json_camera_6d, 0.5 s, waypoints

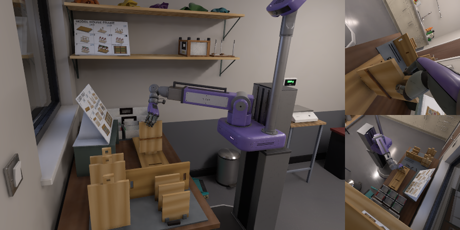R -138 61 1467, -38 91 19, 37 34 -87, 7, tips 16 35 122, 22 57 122, 5 56 123, -13 55 119, -28 53 107. Base. Camera 757, 3 -95 -31
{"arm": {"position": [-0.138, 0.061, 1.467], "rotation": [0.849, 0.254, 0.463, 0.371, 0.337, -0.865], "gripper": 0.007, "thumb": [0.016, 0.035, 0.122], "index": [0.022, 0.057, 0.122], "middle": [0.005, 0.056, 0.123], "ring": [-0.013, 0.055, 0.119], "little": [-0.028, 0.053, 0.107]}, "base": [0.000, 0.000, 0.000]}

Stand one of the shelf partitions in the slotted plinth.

{"arm": {"position": [-0.137, 0.073, 1.470], "rotation": [0.850, 0.255, 0.461, 0.366, 0.343, -0.865], "gripper": 0.000, "thumb": [0.013, 0.055, 0.113], "index": [0.020, 0.046, 0.118], "middle": [0.005, 0.047, 0.119], "ring": [-0.012, 0.052, 0.118], "little": [-0.027, 0.053, 0.107]}, "base": [0.000, 0.000, 0.001]}
